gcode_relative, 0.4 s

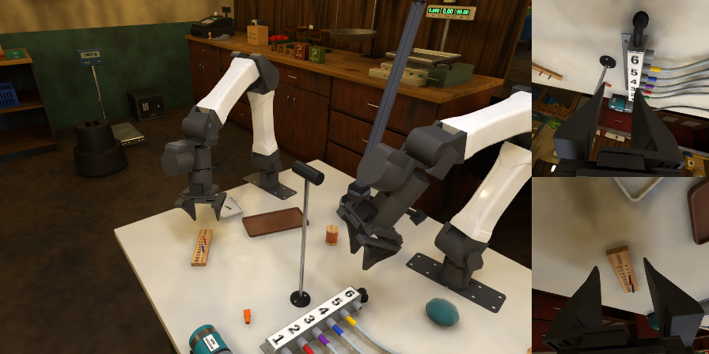R 356 -234 851, 17 19 -97, -69 73 2, 60. L 273 180 922, 42 -32 -85, 39 91 -14, 40. Camera 774 436 1394, -60 -64 -48, -72 69 -1

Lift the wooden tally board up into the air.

T1 G91 G1 X6.4 Y1.6 Z0.4 A0.3 B-1.4 C1.2 S60.1
T2 G91 G1 X2.8 Y-1.0 Z0.5 A-0.2 B-0.7 C0.7 S40.2
